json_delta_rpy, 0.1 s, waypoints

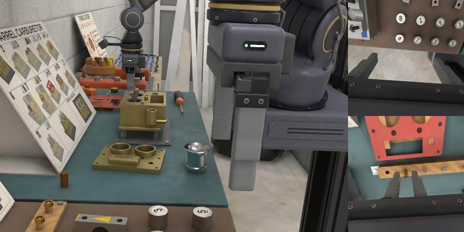R 425 -262 835, 0 0 -100, -1 -100 0, 22. L 261 587 989, 0 0 -100, 0 -100 0, 110. Base. Camera 331 936 1128, -4 -95 -30, -100 3 5

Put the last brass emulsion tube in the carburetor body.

{"right": {"position": {"x": -0.8, "y": 0.4, "z": -2.5}, "rotation": {"roll": -0.2, "pitch": -0.3, "yaw": -0.1}}, "left": {"position": {"x": -0.4, "y": 0.1, "z": 0.0}, "rotation": {"roll": 0.0, "pitch": -0.1, "yaw": 0.0}}, "base": {"forward": -0.2, "left": 0.5, "turn_left": 0.0}}
